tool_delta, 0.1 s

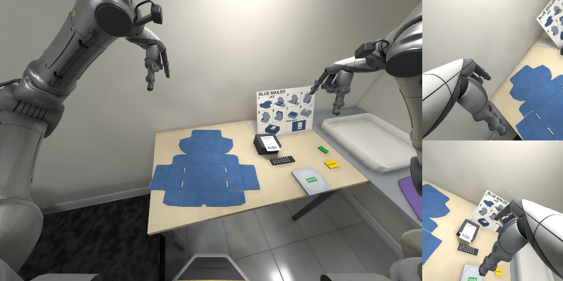R 357 229 410, 0 100 0, 0 0 100, 73, tips 9 -10 133, 17 112 134, 7 47 80, -11 43 72. L -165 186 465, -4 100 -7, -13 -7 -99, 73, tips 9 10 133, 17 -112 134, 7 -47 80, -11 -43 72. Base. Head 0 45. Camera 667, 0 71 70, 100 0 0

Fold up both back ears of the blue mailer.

R500500500500500500501t500500500i500500500m500500501r500500500 L495489534491497522501t500500500i500500501m500500500r500500500 B500500500
